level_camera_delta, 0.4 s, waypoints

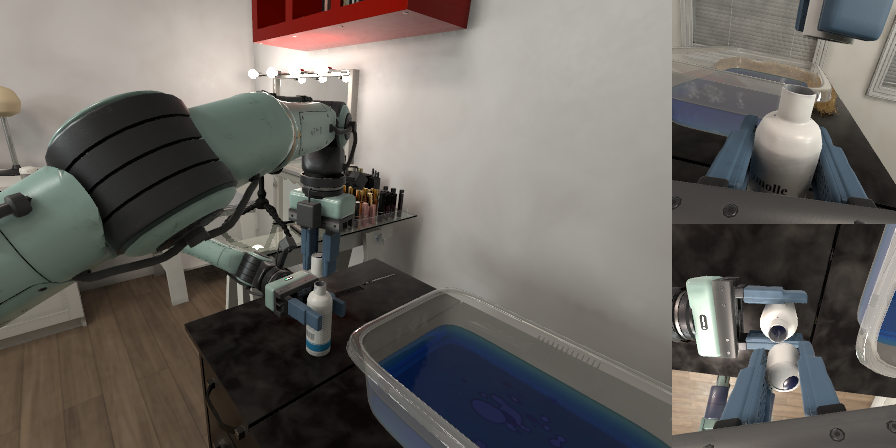R -16 251 508, -1 100 -1, 86 0 -51, 28. L 2 346 506, 72 0 -69, -69 0 -72, 48. Camera 1196, 2 33 94, 100 -5 0

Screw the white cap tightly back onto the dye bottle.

R501503511500497500495 L500503500500501500496
